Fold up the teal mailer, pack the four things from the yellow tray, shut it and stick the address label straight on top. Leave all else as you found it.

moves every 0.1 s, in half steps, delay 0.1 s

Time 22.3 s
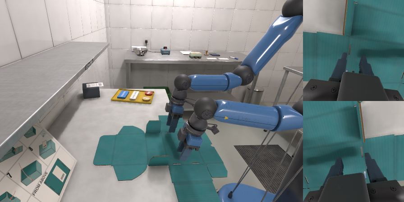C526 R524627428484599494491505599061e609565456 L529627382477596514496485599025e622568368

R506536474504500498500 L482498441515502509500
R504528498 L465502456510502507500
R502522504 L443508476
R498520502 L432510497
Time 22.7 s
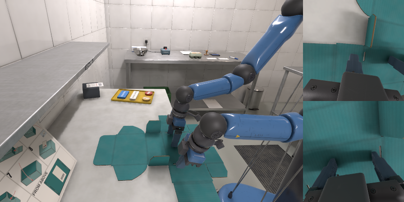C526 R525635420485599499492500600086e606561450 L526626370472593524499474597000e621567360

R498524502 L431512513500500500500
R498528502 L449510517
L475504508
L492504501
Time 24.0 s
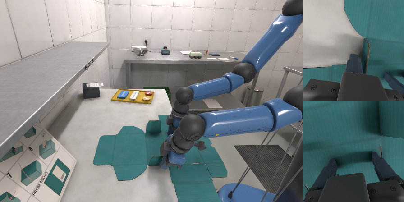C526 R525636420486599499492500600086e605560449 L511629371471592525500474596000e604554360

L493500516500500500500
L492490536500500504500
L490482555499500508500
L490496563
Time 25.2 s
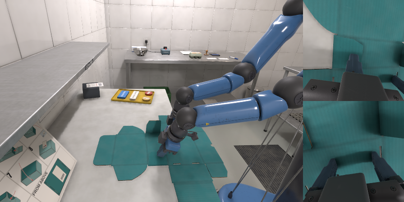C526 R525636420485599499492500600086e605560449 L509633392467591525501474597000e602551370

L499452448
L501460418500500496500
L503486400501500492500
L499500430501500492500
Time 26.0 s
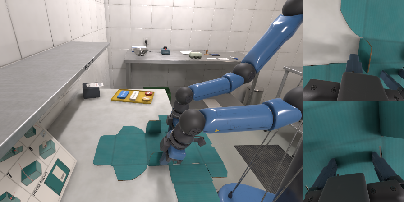C526 R525636420486599499492500600086e605560450 L511625373471592525500474597000e605555361

hold
L500504498
L530500498
L562496496
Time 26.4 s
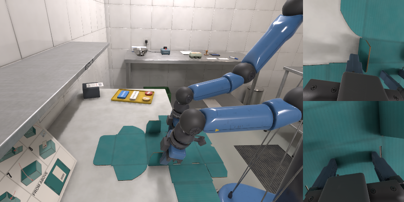C526 R525636420486599499492500600086e605560449 L511625373471592525500474597000e606556361

L580496499500500502500
L586500510500500504500
L587508524498500506500
L582512534495498510500
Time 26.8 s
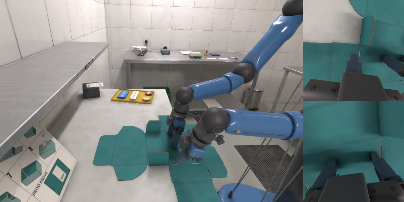C526 R525636420486599499492500600086e605560449 L529623374469592525500474597000e626570362

L582514538495498512500
L582512538497500512500
L582512538497500510500
L580514537495498510500
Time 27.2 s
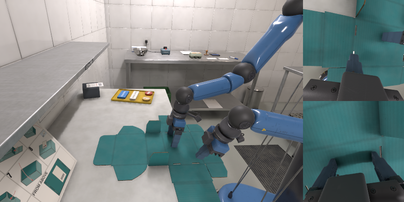C526 R525636420486599499492500600086e605560449 L548625382461589521501478597000e650579365

L578514537495498512500
L580514537497498512500
L578518537497500512500
L574526537495500510500
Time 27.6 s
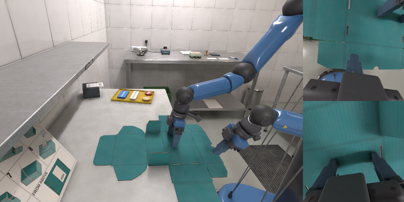C526 R525636420486599499492500600086e605560449 L568627390452586517502481598000e673580363

L552548534498500506500
L522576528500500502500
L481574517
L443550506
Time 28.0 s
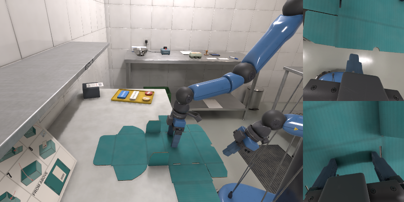C526 R525636420485599499492500600086e605560449 L580637398447584515502484599000e683579357

L446526500
L472510500
hold
hold
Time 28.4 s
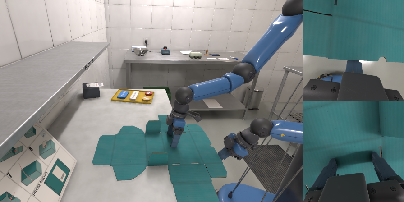C526 R524636420485599499492500600086e604560449 L573644398448584515502484599000e676580361

hold
L492484499
L492466499
L488452499500502500500
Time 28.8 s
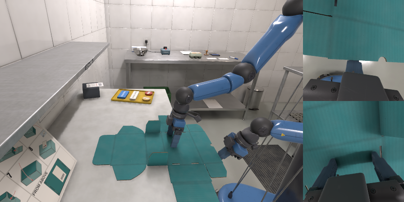C526 R524636420485599499492500600086e605560449 L573642398447584515502484599000e676580361

L482444499
L472438498
L458440497502500498500
L440448496507502486500
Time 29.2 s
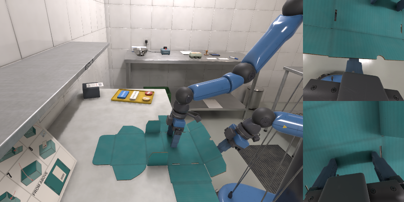C526 R524636420485599499492500600086e605560449 L570631398448584516503484599000e675580361

L426460495510504473500
L418476495508504466500
L414488494504502464500
L422504493502500464500
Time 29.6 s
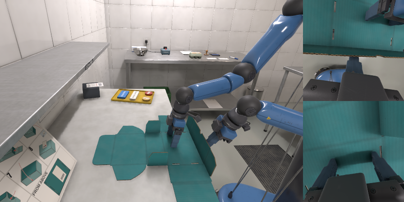C526 R524636420485599499492500600086e605560449 L557622397463590522502477597000e655579367

L436516494502500464500
L456520495502500472500
L472514496501500482500
L484508497501500490500
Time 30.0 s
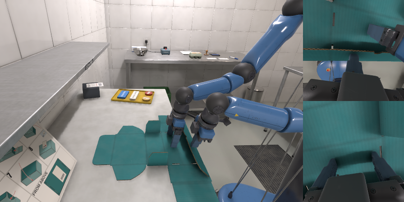C526 R524636420485599499492500600086e605560449 L545624396485596523496476597000e630572370

L494504500500500498500
L528492502499500508500
L564484504499500514500
L586504506
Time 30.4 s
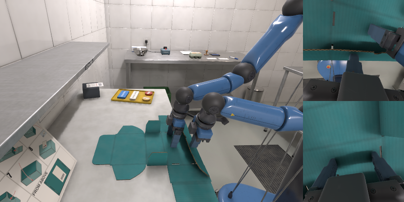C526 R524636420485599499492500600086e605560449 L546624397488596524496476597000e631572370

L584526500
L556534470498500498500
L528534436496500494500
L517532421494500494500
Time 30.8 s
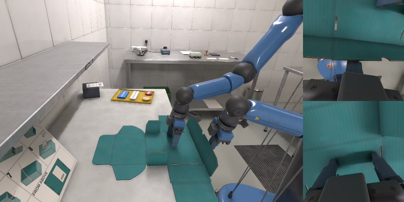C526 R524636420485599499492500600086e604560449 L563627394485596523496477597000e649578367

L517530425494498494500
L509518455496498496500
hold
L496504500
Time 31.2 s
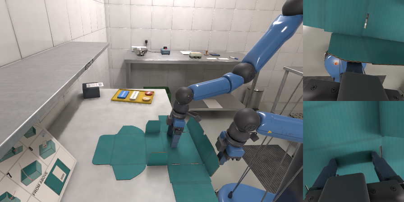C526 R524636420485599499492500600086e605560449 L567632380488597520494480598000e653579364

hold
hold
hold
L496500500
hold
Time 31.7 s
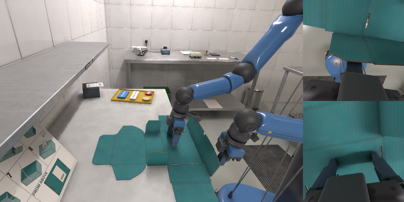C526 R524636420485599499492500600086e605560449 L567632380488597519494480598000e653579364

hold
hold
L470502474504502500500
L443502452510504501500
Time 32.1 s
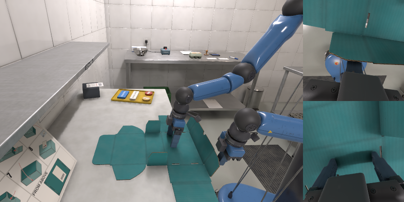C526 R524636420485599499492500600086e605560449 L567632379489597520495480598000e653579364

L426504463
L421504489
L424502527
L432500556
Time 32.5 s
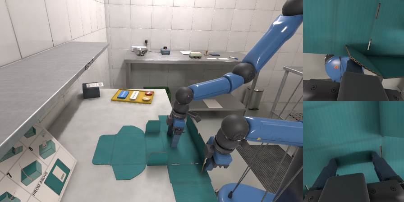C526 R524636420485599499492500600086e605560449 L552632374489596524496476597000e640576363

L455502567
L481502569
L508502563
L525504552
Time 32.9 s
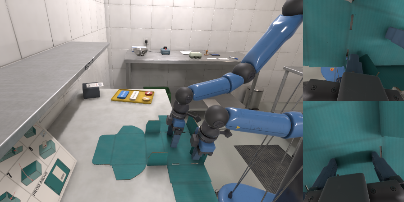C526 R524636420485599499492500600086e605560449 L545631389488597523496476597000e630572367

L522504532
L511504515
hold
R504522502500498500460 L494504496
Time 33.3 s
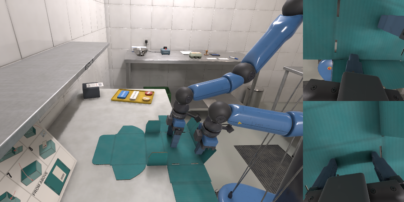C526 R524636420485599499492500600086e605560449 L550632395488597523496476597000e635574369

R506484502500498500460 L474504468
R508442505498498498460 L460502437
R513410513 L484500417
R532406524496500498460 L508496416500500500540
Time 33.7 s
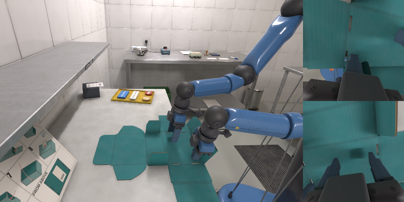C526 R525627420485599498492501600063e608563451 L544632385489596524496476597000e631573367

R550414535492500495460 L484490445492498501540
R559426546490500495460 L439484478482498501540
R567446553490500495460 L418484502478498501540
R572466555488500495460 L420486521478498503540
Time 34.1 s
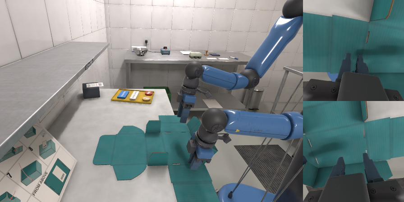C526 R537610428487599492492507599046e616569457 L537630375488598516495484599023e626570364

R583488552488498495460 L451490549484498503540
R591502548488498495500 L481492573488498503540
R595510548488498495500 L496492584490498503500
R587522544488498497500 L502494584492498503500
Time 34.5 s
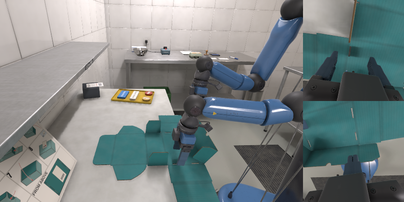C526 R554608440490598483492516598000e632576465 L527628387487599504494496600081e614563371

R554556530 L509512581494498502500
R521586515498500498500 L513530569496500502500
R500600506 L507536539
R494596500 L501534510500500500500
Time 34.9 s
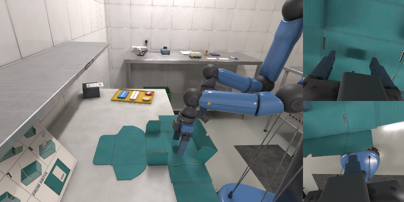C526 R565619445491597479491520598000e646580469 L529630402485599499493500600085e613560380

R496558498 L500526500
L502520500
L502520500
L504530500
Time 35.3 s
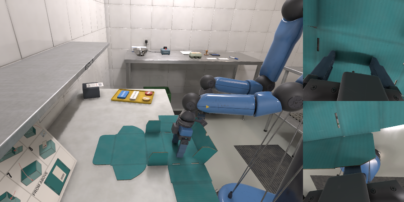C526 R564632445492597479491520598000e647580469 L529636404484599499493500600085e612559381

hold
hold
hold
hold
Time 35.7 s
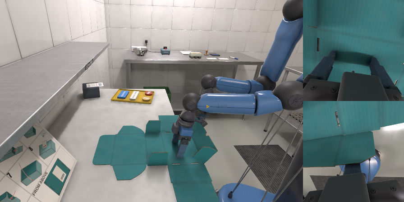C526 R564632445491597479491520598000e648580469 L529636404484599499493500600085e611558381

hold
L504532500
hold
R492502501
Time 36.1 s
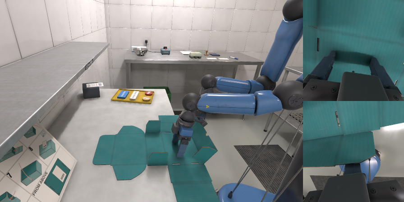C526 R564632445491597479491520598000e647580469 L529636404484599499493500600085e611558382

hold
hold
R494504500
hold
R477502512496500500500
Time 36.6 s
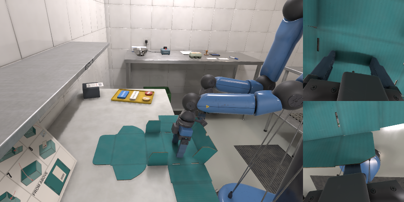C526 R564632445491597479491520598000e647580469 L529636404485599499493500600085e611558382

R445502536492498497500
R423504539492498497500
R417504518
R423502483
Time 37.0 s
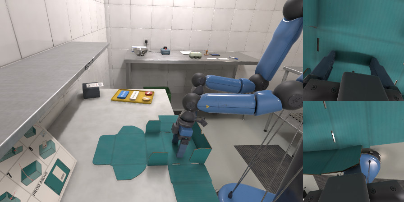C526 R553632451492596474490525596000e638578470 L529636404484599499493500600085e611558382

R433502447500500500500
R453502429
R479502428
R504502436
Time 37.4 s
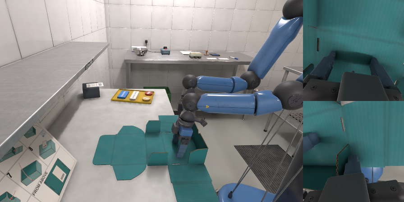C526 R541632440492596475490525596000e625574467 L529636404485599499493500600085e611558382

R524504445
R529506462
R519504481
R508504495
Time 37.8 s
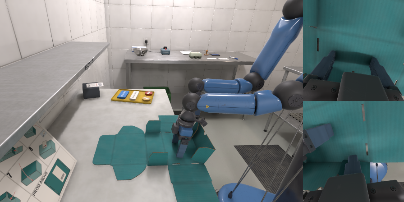C526 R546632430492596475490524596000e628575464 L529636404485599499493500600085e611558382

hold
R481504517
R455504543
R455502569
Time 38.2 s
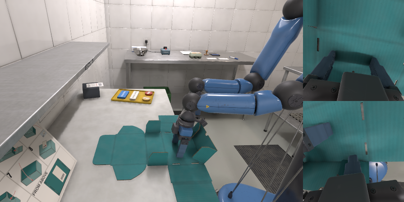C526 R545632431492596474490525596000e628575464 L529636404484599499493500600085e611558382

R482504587
R477500575
R437492540
R403486516
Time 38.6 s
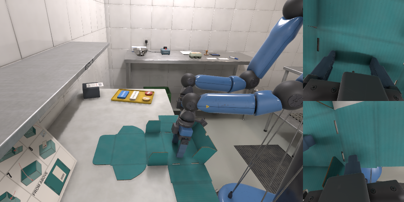C526 R539631447492596474490525596000e624574468 L529636404484599499493500600085e611558381

R395488507502500502500
R402492503505502512500
R410496498508504525500
R416498494512506533500
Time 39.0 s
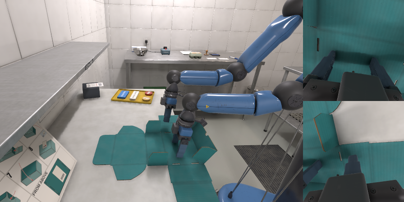C526 R518628449486596476489522597000e606564468 L529636404485599499493500600085e611558382

R418500493512506535500
R416502492512506533500
R414502492512506535500
R416504490512506535500
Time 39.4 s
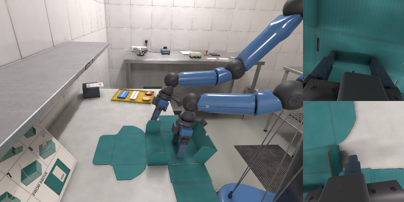C526 R500627447461591486489511599000e601560465 L529636404485599499493500600085e611558382

R418504491512506535500
R434502472508504529500
R462504441505502518500
R482506439503502510500
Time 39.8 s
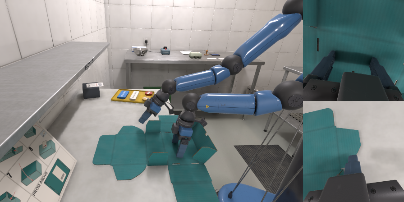C526 R486627442441581494491502600000e594553460 L529636404485599499493500600085e611558382

R492506467
hold
hold
hold
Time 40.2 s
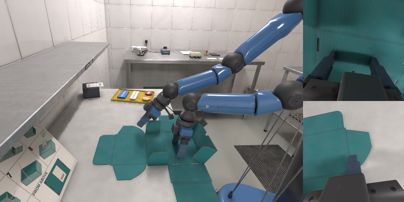C526 R485627436438579495492500600000e592550456 L529636404485599499493500600085e611558382

hold
R494508500
R494510500
hold
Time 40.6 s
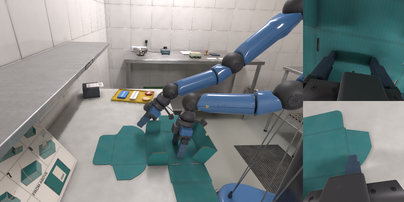C526 R485627436438579495492500600000e592550456 L529636404485599499493500600085e611558382

R494506502
R494506502
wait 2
R506506500
R518504501
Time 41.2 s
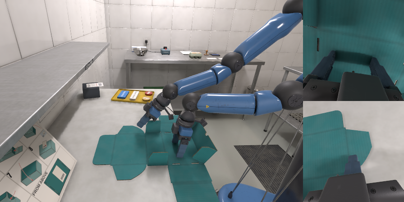C526 R485627436438579495492500600000e591550455 L529636404485599499493500600085e611558382

R524492502
R530482502
R536474502501500492500
R542472503501500484500
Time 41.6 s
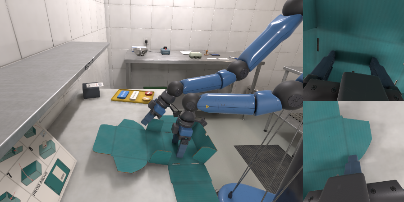C526 R491623436439579495492500600000e601559457 L529636404485599499493500600085e611558382

R548476501502500474500
R552482501502500466500
R552490503503498462500
R556500504503498460500
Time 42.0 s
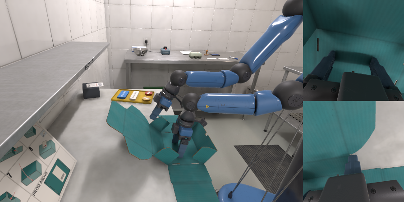C526 R501617436452588496493501600000e605563458 L529636404485599499493500600085e611558382

R558510502503500462500
R556518502504500464500
R548524503504500472500
R538526503501500482500
